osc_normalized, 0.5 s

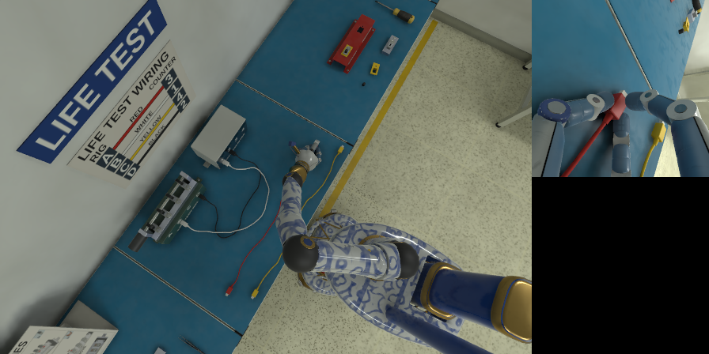R 440 -301 19, -5 -85 -53, -88 -22 43, 15, tips 0 -16 146, 13 7 145, -13 9 146. Base. Camera 439 149 1139, 11 -21 -97, -89 -46 0

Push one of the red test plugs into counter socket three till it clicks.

[0.000, 0.000, -0.004, 0.000, 0.000, 0.000, 1.00, 0.000, 0.027, -0.010, -0.019, -0.007, 0.001, 0.014, -0.031, -0.013, 0.000, 0.000, 0.000]
